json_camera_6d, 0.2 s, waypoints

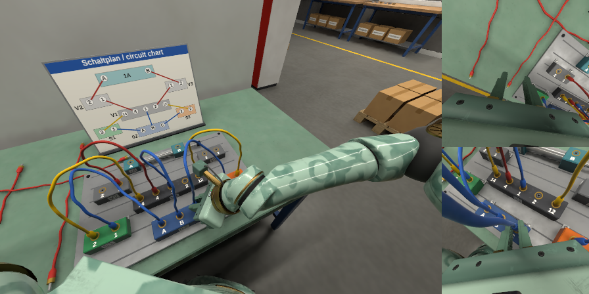R -68 154 429, -60 36 71, 33 -70 63, 13. L -490 131 315, 1 67 74, 73 -51 46, 34. Base. Head 12 47. Camera 497, 0 -68 -74
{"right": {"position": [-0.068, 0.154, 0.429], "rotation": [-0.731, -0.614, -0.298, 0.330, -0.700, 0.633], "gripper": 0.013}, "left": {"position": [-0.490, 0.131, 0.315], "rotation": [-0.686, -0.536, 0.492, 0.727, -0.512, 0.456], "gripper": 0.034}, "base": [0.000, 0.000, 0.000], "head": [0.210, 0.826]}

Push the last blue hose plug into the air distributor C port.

{"right": {"position": [-0.068, 0.157, 0.433], "rotation": [-0.731, -0.614, -0.297, 0.330, -0.700, 0.634], "gripper": 0.000}, "left": {"position": [-0.491, 0.131, 0.315], "rotation": [-0.686, -0.536, 0.491, 0.727, -0.512, 0.456], "gripper": 0.034}, "base": [0.000, 0.000, 0.000], "head": [0.208, 0.826]}
